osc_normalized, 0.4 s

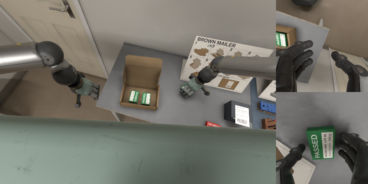R 511 -319 26, 8 8 -99, -69 72 0, 75, tips 0 -47 145, 23 45 147, 0 45 147, -23 45 147. L 370 266 206, 12 -1 -99, -1 100 -1, 40, tips 0 30 145, 23 -28 146, 0 -28 147, -23 -28 146. Base. Head 3 66. Camera 115 3 821, 41 2 -91, 5 -100 0

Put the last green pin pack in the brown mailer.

[-0.001, -0.002, -0.007, 0.000, 0.000, 0.000, -0.03, 0.000, 0.034, 0.000, 0.000, -0.034, 0.000, 0.000, -0.032, 0.000, 0.000, -0.030, 0.000, 0.000, 0.000, 0.000, 0.000, 0.000, 0.000, 0.37, 0.000, 0.000, 0.000, 0.000, 0.000, 0.000, 0.000, 0.000, 0.000, 0.000, 0.000, 0.000, 0.000, 0.000, 0.000, 0.000, 0.000]
